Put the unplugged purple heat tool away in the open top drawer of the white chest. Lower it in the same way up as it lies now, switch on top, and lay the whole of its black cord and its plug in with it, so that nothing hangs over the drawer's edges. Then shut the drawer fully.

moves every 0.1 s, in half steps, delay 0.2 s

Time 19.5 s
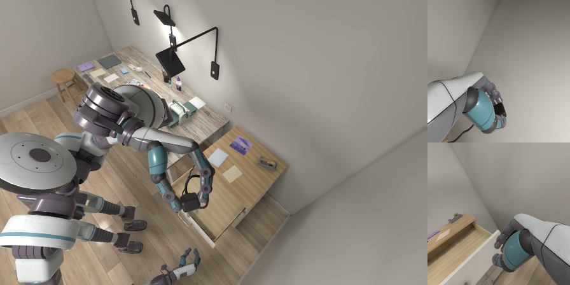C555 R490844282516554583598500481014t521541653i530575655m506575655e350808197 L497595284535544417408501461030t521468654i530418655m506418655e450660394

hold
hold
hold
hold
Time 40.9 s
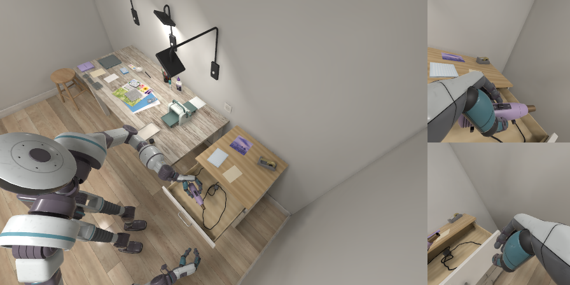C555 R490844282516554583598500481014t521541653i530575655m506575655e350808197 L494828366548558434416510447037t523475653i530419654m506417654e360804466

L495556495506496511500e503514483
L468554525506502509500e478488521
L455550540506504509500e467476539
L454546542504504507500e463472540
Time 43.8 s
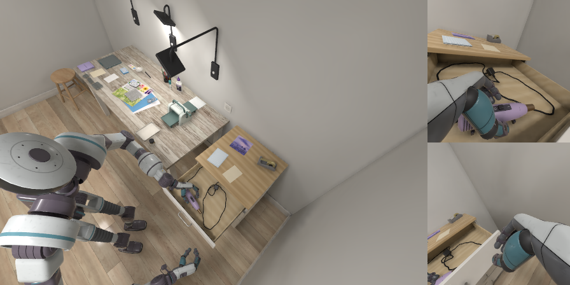C555 R490844282516554583598500481014t521541653i530575655m506575655e350808197 L484868372540570441417501445062t522485653i530402655m505402654e351810460

hold
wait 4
L500490500500498500500e506496507
L500470500498494500500
R501504506500502500500 L498444498498490500500
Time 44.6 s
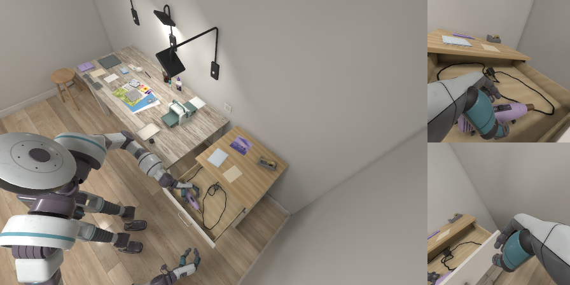C555 R490844282516554583598500481014t521541653i530575655m506575655e350808197 L484868372540570441417501445065t522485653i530400655m505399654e351810460

R502514518498504500500 L498420498498486498500
R500526531496504501500 L497408505498482498500e496498503
R503530536496502501500 L497404515498480498500e499494506
R505532536496502501500 L497406527497482496500e497488513
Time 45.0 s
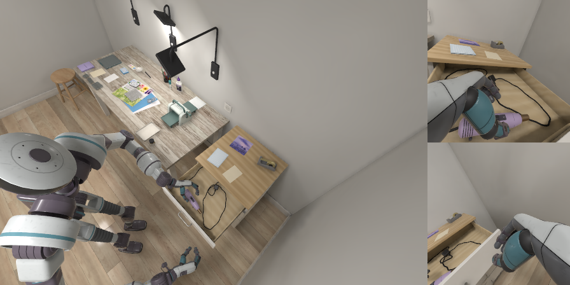C555 R490847286518555582598500479014t521541653i530575655m506575655e349813202 L483851373546569444423500436065t522485653i530400655m505399654e350809461

R505532536 L496414542497486496500e493474528
R502532538496500501500 L495420556497492496500e491458545
R504528538 L496428570497496496500e488438560
R503532536 L495438577497498496500e485426566
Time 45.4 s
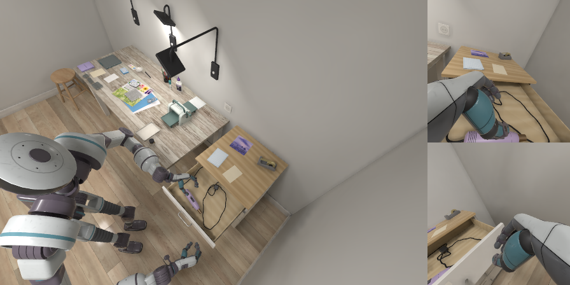C555 R491853292518556581598500478014t521541653i530575655m506575655e349818209 L483834380554567448430500428065t522485653i530400655m505399654e350806464

R503530536498502500500 L497440576497498496500e485422564
R501532535498504500500 L496450568498496498500e485430554
R501528533498506500500 L497460554500494500500e489446537
R501522524498506500500 L499474533e494466522
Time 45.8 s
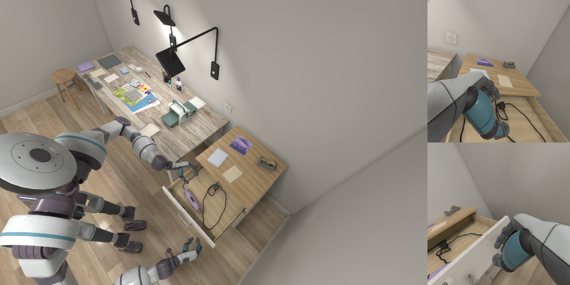C555 R492860301518558580598500478014t521541653i530575655m506575655e350823217 L482820396556564448432500427065t522485653i530400655m505399654e346791478

R502510512 L501490514500498500500e498486509
hold
hold
R500500500
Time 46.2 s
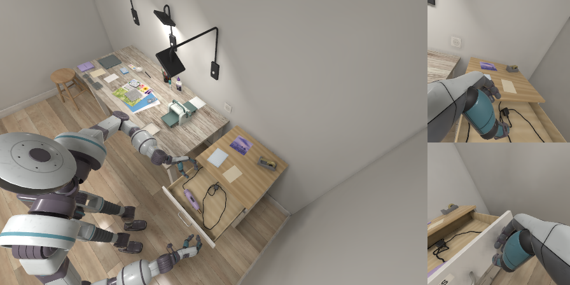C555 R492864305521558579597500475014t521541653i530575655m506575655e349827225 L482816402557564449434500425065t522485653i530400655m505399654e345783484

R503500505 L498500500
R513500516
R523500524500502500500
R528502527 L502500500
